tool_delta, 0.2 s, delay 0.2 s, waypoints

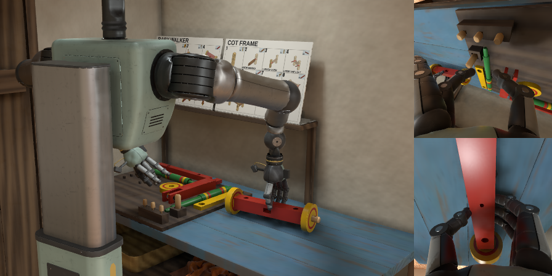R 241 656 1774, 1 100 -1, 55 1 83, 39, tips 0 -30 145, 23 27 146, 0 27 146, -23 27 146. L -200 591 1816, 55 84 1, -53 34 77, 30, tips 0 26 145, 23 -100 132, 0 -22 146, -23 -99 132. Base. Camera 731, 0 23 97, 100 0 0

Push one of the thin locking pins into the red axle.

R500500499500500500485t500525492i500487497m500487496r500487497 L516506492493503517502t500499500i500496496m500498500r500497498 B500500500
